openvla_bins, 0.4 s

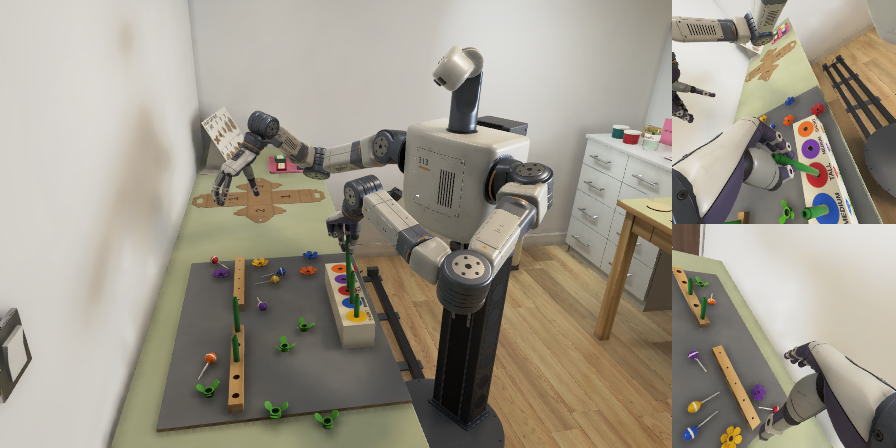R -285 -79 1457, -1 91 41, -78 25 -57, 96, tips 15 -12 123, 21 106 124, 4 106 125, -13 107 122, -28 104 102. L 33 62 1318, -1 91 41, 41 38 -83, 5, tips 16 -34 125, 24 -54 125, 6 -55 126, -10 -42 57, -22 -41 52. Base. Camera 806, 1 -91 -41

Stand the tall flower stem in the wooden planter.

128 128 128 128 128 128 255 128 128 128 128 128 128 128 128 128 128 128 128 128 128 128 128 134 129 127 125 134 0 128 128 128 128 128 128 128 128 128 128 128 128 128 128 128 128 128 128
